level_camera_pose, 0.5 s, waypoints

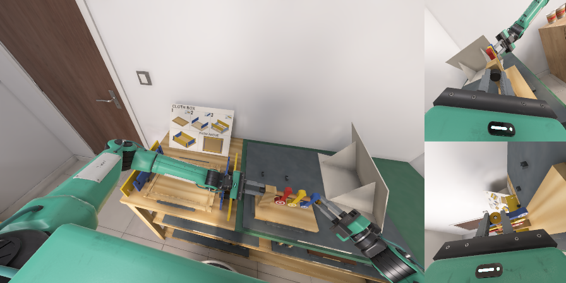R 418 546 241, -46 7 89, -2 100 -9, 25. L 200 548 292, 97 0 -23, -17 66 -73, 23. Base. Camera 720, 0 68 73, 100 0 0
R605637310454507589498600491025 L550637323597500477483566427023 B500500500

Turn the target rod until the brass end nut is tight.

R605636310454507589498600491000 L550637323597500476508595530015
